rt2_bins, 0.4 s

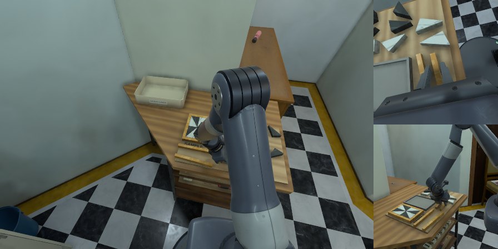R 441 38 43, 3 -57 -82, -100 -5 0, 26. Base. Camera 18 167 750, 65 11 -76, 16 -99 0

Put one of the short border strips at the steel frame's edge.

0 128 128 125 128 129 128 196 128 128 128
